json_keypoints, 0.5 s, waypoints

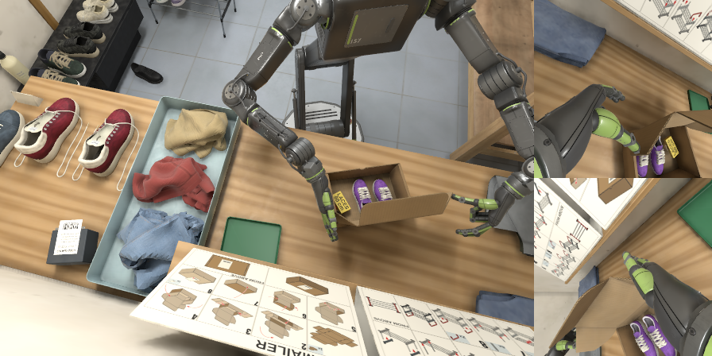R 638 -172 248, 41 90 -16, 74 -43 -52, 28, tips 55 104 74, 26 141 100, 4 154 102, -18 145 97, -40 123 85. L 689 145 201, -20 -81 -56, -91 -6 42, 91, tips 15 7 124, 24 -96 125, 6 -102 125, -10 -40 66, -21 -39 60. Base. Camera 810 -433 1078, -34 4 -94, 15 99 -1
{"right": {"points": [588.4, -279.9, 266.8, 619.9, -161.8, 260.3, 655.8, -182.7, 235.3], "thumb": [55.5, 103.8, 74.3], "index": [26.5, 141.0, 100.2], "middle": [4.0, 153.6, 101.8], "ring": [-17.8, 144.9, 97.3], "little": [-39.8, 123.0, 85.5]}, "left": {"points": [713.1, 241.6, 267.7, 638.5, 141.6, 223.9, 739.3, 148.3, 177.7], "thumb": [15.1, 6.7, 123.7], "index": [23.9, -96.5, 125.0], "middle": [6.2, -102.2, 125.2], "ring": [-10.1, -40.3, 66.4], "little": [-21.3, -39.0, 59.8]}, "base": [0.0, 0.0, 0.000]}

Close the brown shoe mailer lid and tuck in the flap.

{"right": {"points": [589.8, -269.6, 268.7, 621.1, -151.3, 262.4, 657.4, -172.4, 237.1], "thumb": [55.8, 103.3, 75.0], "index": [26.7, 143.6, 96.4], "middle": [4.1, 153.9, 101.6], "ring": [-17.8, 144.8, 97.4], "little": [-39.7, 122.4, 85.1]}, "left": {"points": [713.2, 220.9, 265.6, 639.9, 122.7, 223.3, 727.5, 125.8, 178.7], "thumb": [15.1, 3.8, 123.9], "index": [23.9, -85.3, 125.1], "middle": [6.1, -92.6, 125.2], "ring": [-10.3, -40.0, 67.1], "little": [-20.9, -38.8, 60.0]}, "base": [0.0, -0.1, 0.000]}
